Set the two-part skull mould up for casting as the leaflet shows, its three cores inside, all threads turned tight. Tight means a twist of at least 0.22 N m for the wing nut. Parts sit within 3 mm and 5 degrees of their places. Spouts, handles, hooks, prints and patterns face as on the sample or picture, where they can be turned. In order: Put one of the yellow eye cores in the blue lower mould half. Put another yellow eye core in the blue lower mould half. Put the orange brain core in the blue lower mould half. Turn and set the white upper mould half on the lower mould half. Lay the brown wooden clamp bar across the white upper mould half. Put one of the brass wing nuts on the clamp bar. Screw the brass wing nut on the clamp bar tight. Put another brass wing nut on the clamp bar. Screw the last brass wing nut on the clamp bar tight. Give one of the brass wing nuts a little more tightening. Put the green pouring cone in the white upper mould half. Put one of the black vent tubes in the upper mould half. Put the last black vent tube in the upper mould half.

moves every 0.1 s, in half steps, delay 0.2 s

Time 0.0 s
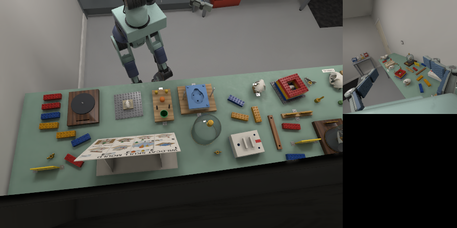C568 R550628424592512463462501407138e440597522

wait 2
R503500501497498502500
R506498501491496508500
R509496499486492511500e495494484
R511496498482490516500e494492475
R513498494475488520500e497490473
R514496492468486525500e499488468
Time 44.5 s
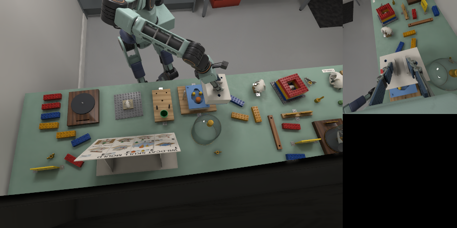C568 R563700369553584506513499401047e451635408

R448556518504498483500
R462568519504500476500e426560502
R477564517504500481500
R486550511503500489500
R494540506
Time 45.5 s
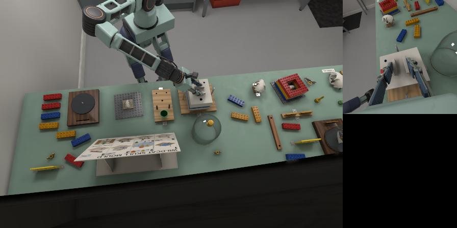C568 R547724375566575509513500401047e427650410

hold
hold
hold
R500496500
hold
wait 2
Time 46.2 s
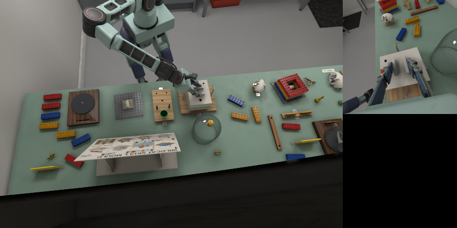C568 R546726375566575509514500401047e426652410

R498496501
hold
hold
hold
R500500500500500500511
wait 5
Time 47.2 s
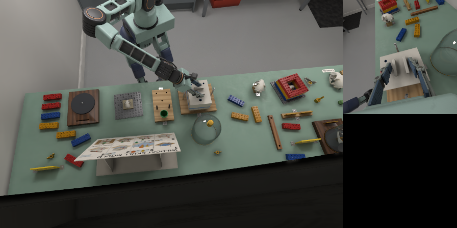C568 R546726375566575509514500401058e426652410

hold
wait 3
R502488499
R502476499498500501486
R502468499496502505500
R501470497493502511500
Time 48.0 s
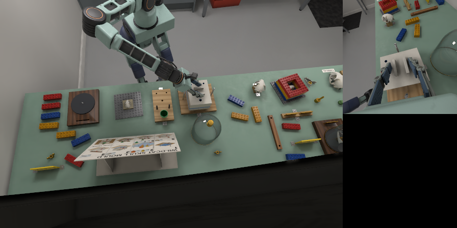C568 R547725375566575509514500401058e426651410

R501474494489504521500
R501478490485506528500
R501482487481510531500
R501484483481516531500
R503488479484524524500
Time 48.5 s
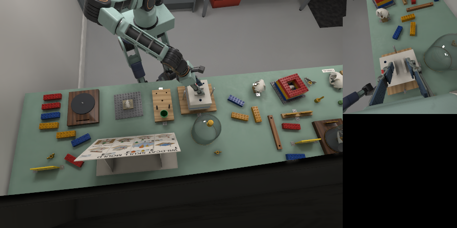C568 R547718373552585498510492401044e434636413

R502490473489530516500
R501494468491534513500
R503498470492534510500
R504502472492532505500
R502506477493528504500
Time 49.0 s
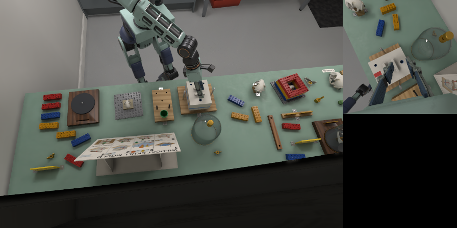C568 R547715366533592478488481403044e453617421

R499506484497520502500
R501504490497512499500
hold
hold
hold
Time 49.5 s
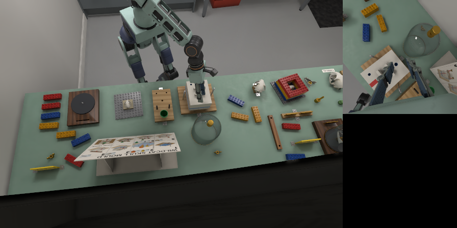C568 R547716362526591468469477408044e463612424

B501501500
B502503500
B505507500
B507510500
B510514500
B512517500
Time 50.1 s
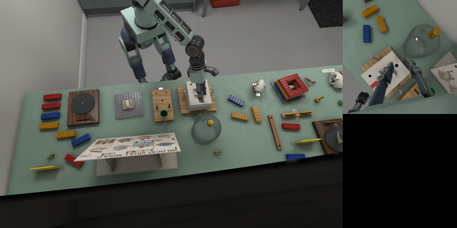C568 R550716361526591468469477408044e465612424

B514520500
B517523499
B519526499
B520529500
B522531500
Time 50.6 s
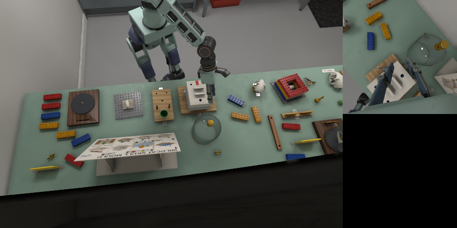C568 R562716361526591468469477408044e477612423

B524533500
B525535499
B526537499
B526537500
B528539500
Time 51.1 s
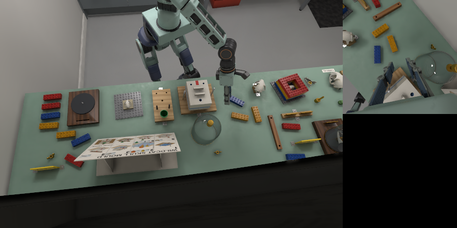C568 R584716359526591468469477408044e498612422

B528539500
B527539499
B528539499
B528539500
B527537500
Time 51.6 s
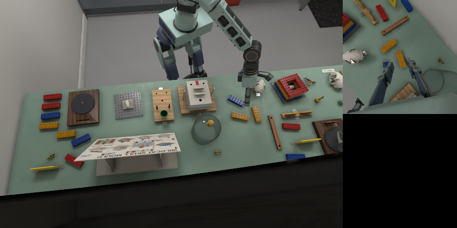C568 R609716358526591468469477408044e523612421

B526537500
B525536499
B525535499
B523532500
B522530500
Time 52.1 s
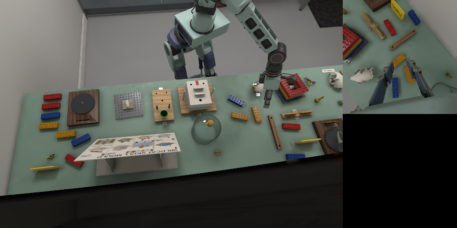C568 R634716356525591468469477408044e548612419

B519527500
B518525500
B516523500
B514520499
B511516499
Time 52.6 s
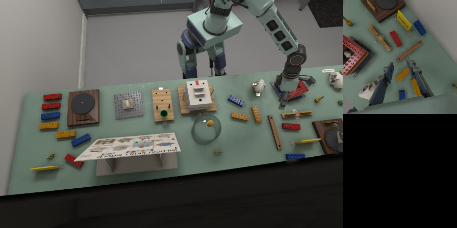C568 R653716355525591468469476408044e567612418

B509512500
B506509500
B504506500
hold
hold
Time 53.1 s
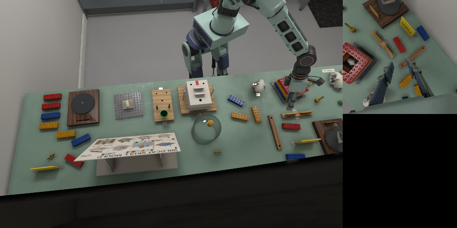C568 R661716354525591468469477408044e577612417

hold
R500506496499504498500
R497514492501508497500
R496520490503516493500
R497524488503524489500
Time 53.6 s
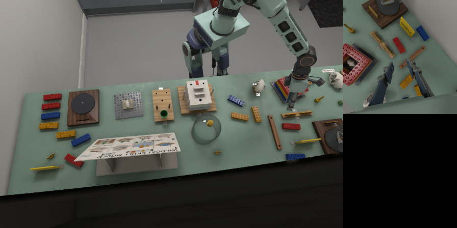C568 R661717354525591467467476409044e578612417

R497524488501530487500
R496524486499532487500
R497524488499532487500
R497526488499534487500
R495526489497534488500
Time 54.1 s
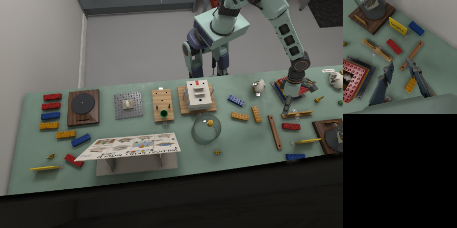C568 R660723350526589462443482419044e582611418

R494526487496534486500
R496524486494532487500
R496524486495532489500
R497524488495534489500e564502516
R494524490493534488500e544510503
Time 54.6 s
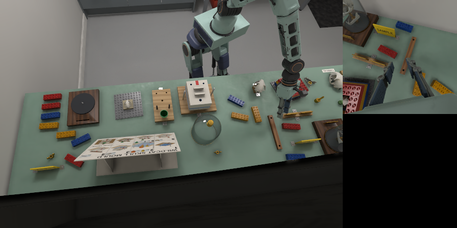C568 R659730347524584451420489441044e596609422

R495526489493534488500
R496524486493534488500
R495524484491534489500
R497524488489532490500
R496522490490528492500
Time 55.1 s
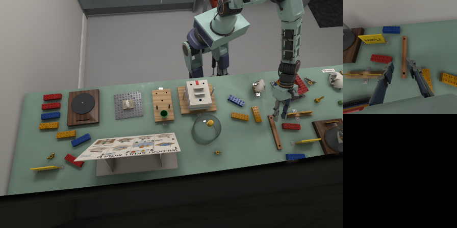C568 R658737343516578440405495469044e606612421

R497518492493522493500
R497516492495516496500
R499514494497508499500
R498510497500504500500
hold
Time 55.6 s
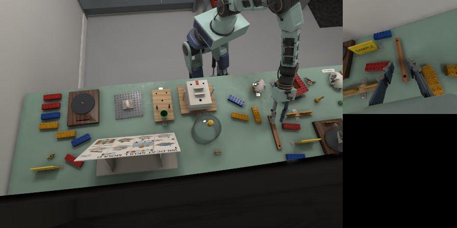C568 R657742341507573432401500489044e610619415

hold
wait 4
R496506498
R493514497
R493524497497500499500
R497528499
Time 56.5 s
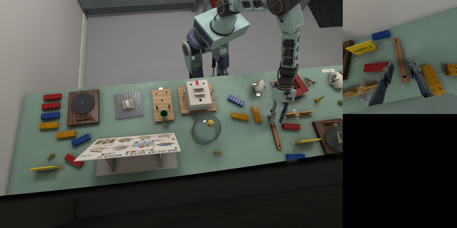C568 R657743340507573432401500490044e610620414

R500524500500500500500
R502514499
R501508502
hold
hold
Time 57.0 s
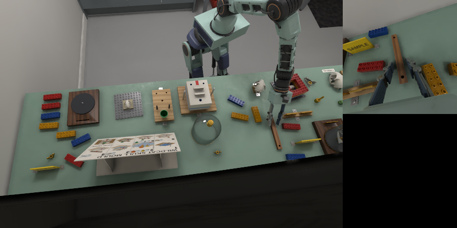C568 R656749340507573432401500490044e611624411

R500498500500500500474
hold
hold
hold
hold
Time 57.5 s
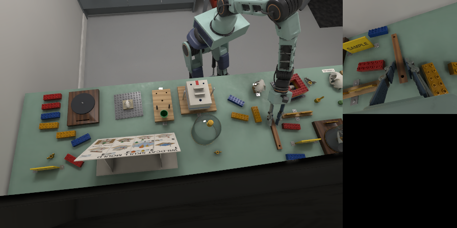C568 R656749340507573432401500490030e611624411

hold
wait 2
R500486500
R498470501
R489446512500508500500
R474432523500518500500
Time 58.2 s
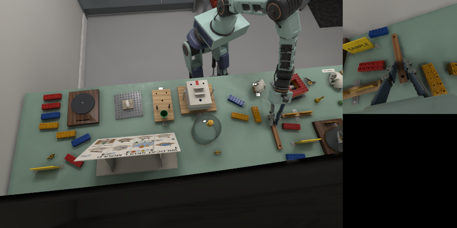C568 R656747340507573432401500490023e611624411

R464430532500528500500
R454440536500534500500
R443450538501538502500
R436458540501538502500
R432468538501538502500
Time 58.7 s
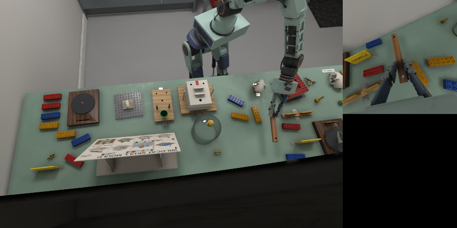C568 R647731347493573432401501512023e608611423

R428474536498538501500
R424478536499538503500
R419482537501540502500
R419486532501538502500
R419488529500538500500
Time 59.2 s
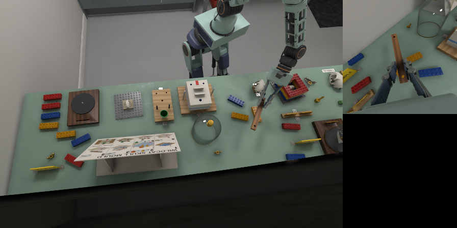C568 R628723358470573438410500544023e606604432

R419490529500538500500
R419492529501538502500
R418492528501538502500
R419492525498538501500
R418492523498538501500
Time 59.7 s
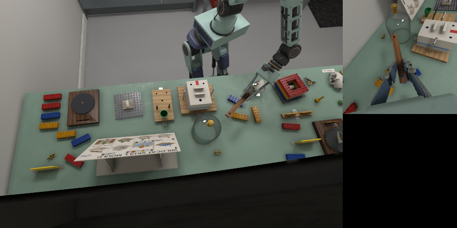C568 R606720366451573453431500573023e602601436

R418492523501538502500
R418490520501538502500
R420490519500536500500
R419492518500536500500
R419492518501536502500
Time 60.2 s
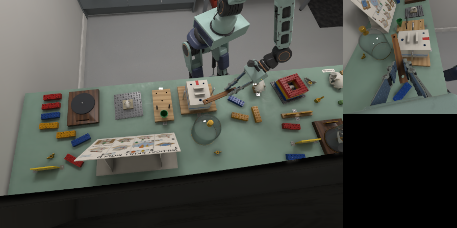C568 R584718372437573473461500592023e597599437

R424496514501528502500e474502493
R432500512500520500500
R451502509498510501500
R473504505
R488504503
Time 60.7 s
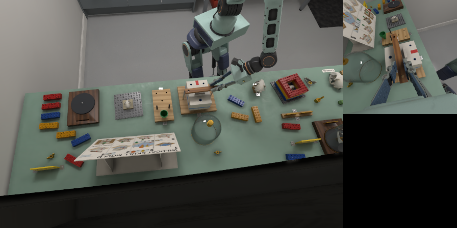C568 R564717377433573490486500599023e590599436

hold
hold
hold
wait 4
R499500498500502500500
R497502499
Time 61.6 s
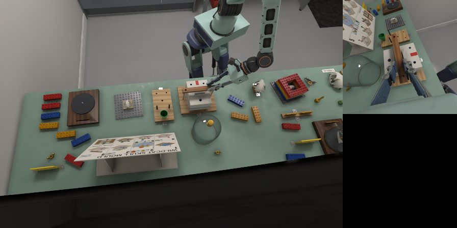C568 R562718377432573490486501599023e590599436

R496504500501504502500
R496508500
R499510498
R500510500
R502512499
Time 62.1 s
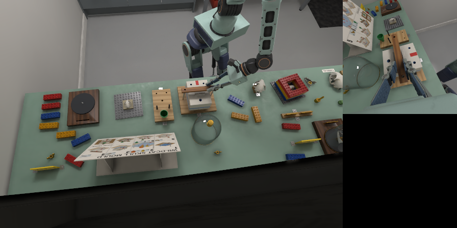C568 R561719377431572492488500599023e590600434

R500512500
R500510500
R500510500
R500510500
R500510500
